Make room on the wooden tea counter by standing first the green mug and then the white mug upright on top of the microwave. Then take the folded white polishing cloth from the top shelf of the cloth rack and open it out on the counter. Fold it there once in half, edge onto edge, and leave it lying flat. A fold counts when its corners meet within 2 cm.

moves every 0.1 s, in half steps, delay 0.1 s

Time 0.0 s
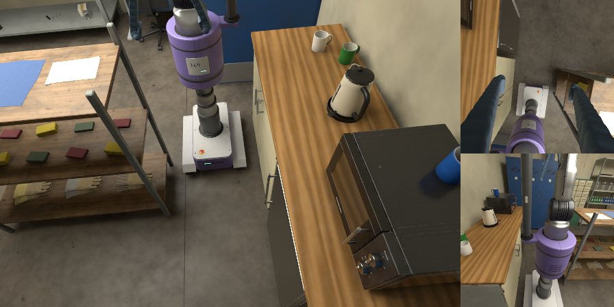C556 R450625451500600499400500492190e445518560

R501498502
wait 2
Re500488500
Re500480500
Re500476500
R499500503e500476500
Re500472500
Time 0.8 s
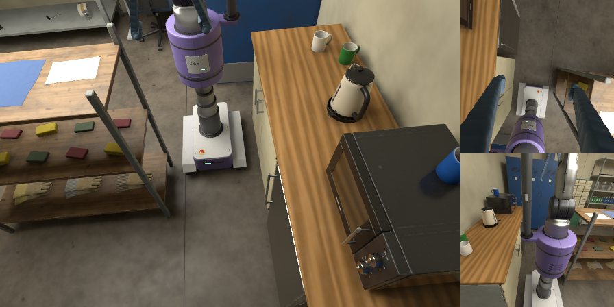C556 R450625451500600499400500492190e445514559

Re499468498
Re499464498
Re501462497
Re501460497
Re500460496
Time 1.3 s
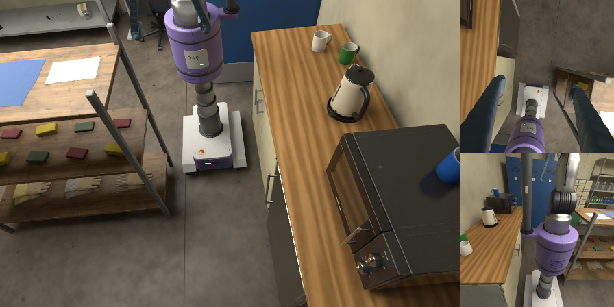C556 R450625451500600500400500492190e445504558

Re500460496
Re500460496
Re500460494
Re500460494
Re501460493
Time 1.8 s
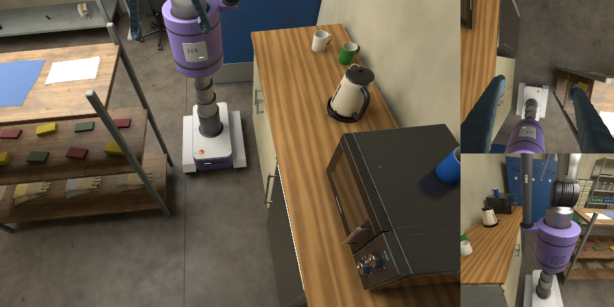C556 R450625451500600500400500492190e445493556

Re501460491
Re501462491
Re501468493
Re500474494
R501494502e500478496
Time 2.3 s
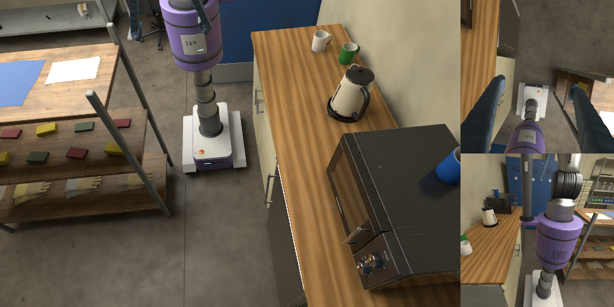C556 R450626451500600499400500492190e445484553

Re501482497
hold
Re499492498
hold
hold
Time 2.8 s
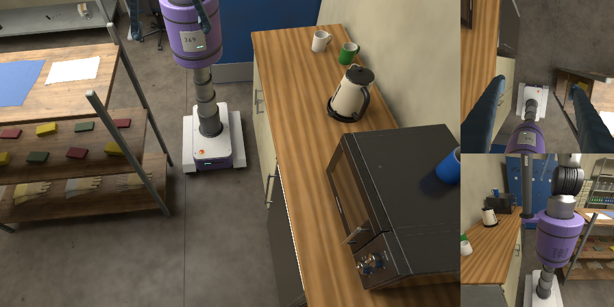C556 R450625451500600499400500492190e445481552

hold
R499496503
hold
R501496502
R510500504499498498500
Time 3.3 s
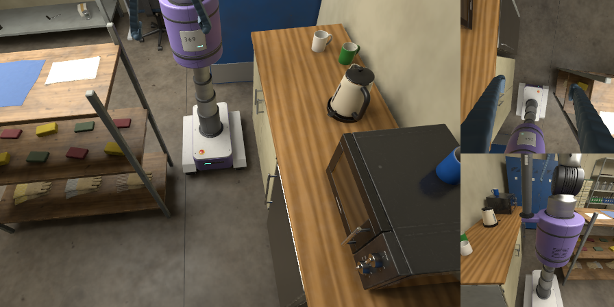C556 R450625451500600499400500492190e445481552

R524504510499494498500
R542508517498488496500
R564514523497484493500
R587520531496478491500
R602526538497474488500
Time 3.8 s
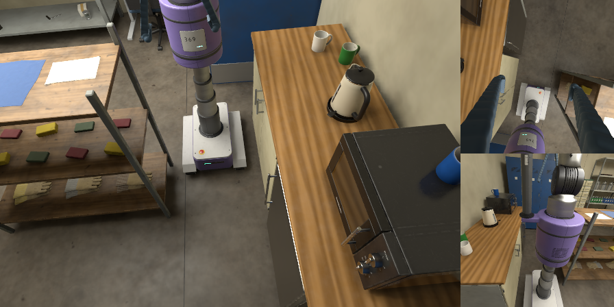C556 R462629455504600498402503482190e448480556

R609528539496470486500
R611528538496470484500
R612528540496470484500
R613528542498470484500
R615530541497470482500
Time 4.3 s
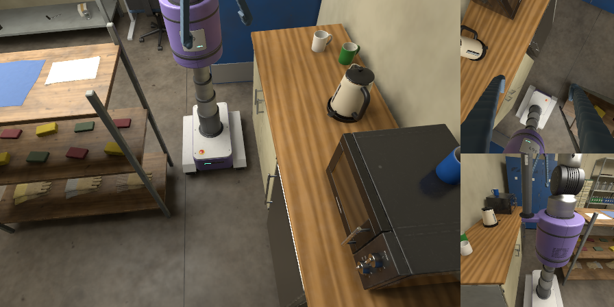C556 R492637465514599496411511455190e453479559

R612530540497470482500
R610528541497470482500
R612530545497470482500
R610534545497468482500
R609534548497468482500
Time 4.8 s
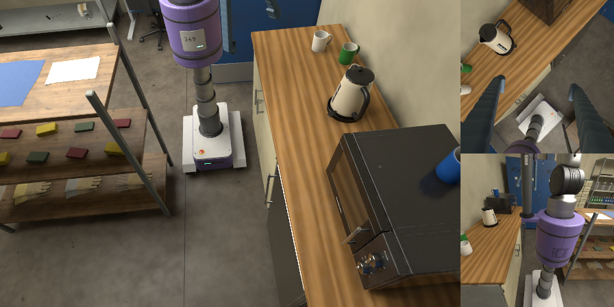C556 R523646476526597498429518432190e460481557

R607534549497468482500
R606534551497466482494
R603536555497466482500
R601538556497468482489
R598538559497468482500
